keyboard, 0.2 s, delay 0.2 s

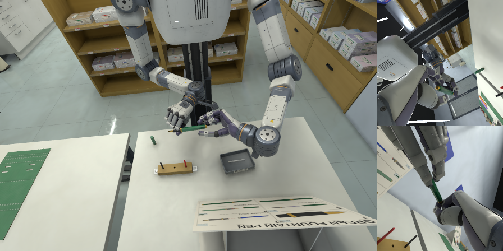R -123 562 432, -51 58 -64, -12 -78 -61, 0, tips 35 65 104, 21 42 64, 6 40 64, -10 38 59, -22 37 55. L -11 525 424, -99 15 0, 0 1 -100, 29, tips 15 -25 125, 24 -69 126, 6 -69 125, -10 -40 66, -21 -39 60. Base. Camera 755, -9 76 64, 99 11 0

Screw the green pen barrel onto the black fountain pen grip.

R> thumb 0 -1 1 L> i23 q3
